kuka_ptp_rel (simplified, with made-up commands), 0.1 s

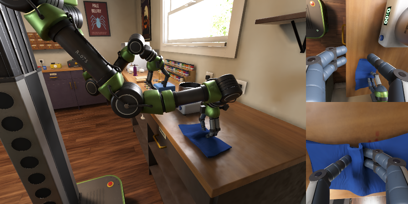R joints 14 30 70 -139 106 -93, 630 -285 883, 0 0 -100, -3 -100 0, 20, tips 0 -18 146, 12 18 147, -12 20 147. L joints -41 15 120 -29 -92 -153, 493 -48 1049, 18 -1 -98, 98 -2 18, 38, tips 0 28 145, 12 -27 147, -12 -27 146. Torso joints 650. Camera 232 -733 1257, 29 88 -38, 95 -32 -2

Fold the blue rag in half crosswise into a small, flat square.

R: GRIP(2.9)
R: SET_thumb({thumb_x 0.0, thumb_y -3.0, thumb_z -0.8})
R: SET_index({index_x 0.0, index_y -3.0, index_z 0.4})
R: SET_middle({middle_x 0.0, middle_y -2.8, middle_z 0.2})
L: GRIP(38.3)
